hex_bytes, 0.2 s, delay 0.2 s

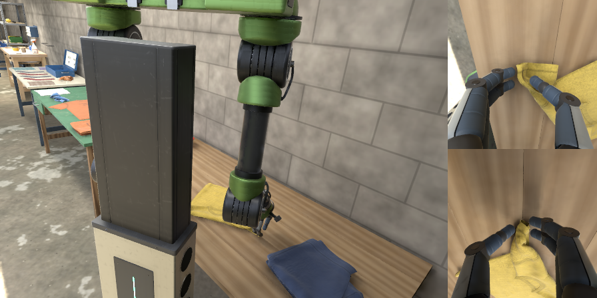R 224 809 1018, 4 100 9, -68 9 -73, 24, tips 0 -21 145, 12 19 147, -12 20 147. L -197 810 1177, 3 100 9, 81 -8 58, 24, tips 0 21 145, 12 -20 147, -12 -20 146. Base. Camera 850, 3 39 92, 100 -7 0

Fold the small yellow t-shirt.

80D7F77967E87FF801CED8008008008008008008008008008117F579580C7E98D9CF0800800800800800800800800800800800800
